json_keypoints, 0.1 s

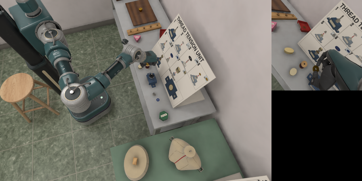R 435 -426 883, 1 1 -100, 100 -3 1, 9, tips 18 30 107, 18 62 108, 7 45 63, -10 42 56, -22 41 51. Base. Camera 82 -878 1690, 22 39 -89, 82 -57 -5
{"arm": {"points": [434.0, -426.2, 1003.0, 420.6, -425.2, 882.9, 449.2, -425.9, 883.1], "thumb": [18.1, 29.8, 107.1], "index": [18.3, 62.1, 108.0], "middle": [6.7, 44.7, 63.0], "ring": [-10.5, 41.9, 56.2], "little": [-21.9, 41.4, 51.2]}, "base": [0.0, 0.0, 0.000]}

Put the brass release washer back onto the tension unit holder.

{"arm": {"points": [421.2, -472.0, 1003.3, 412.0, -471.3, 883.2, 432.0, -471.8, 883.3], "thumb": [18.0, 35.0, 104.4], "index": [19.5, 54.5, 104.5], "ring": [-10.7, 42.1, 56.1], "little": [-21.4, 41.4, 51.0]}}
